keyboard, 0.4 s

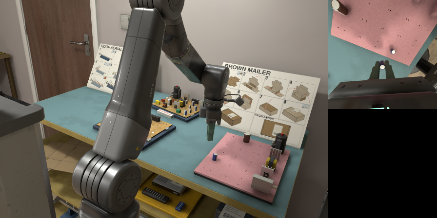R 184 475 843, 0 100 0, -8 0 -100, 15. Base. Camera 568, 1 41 91, 100 -3 0

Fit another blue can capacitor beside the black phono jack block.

> a63 w57 e16 x6
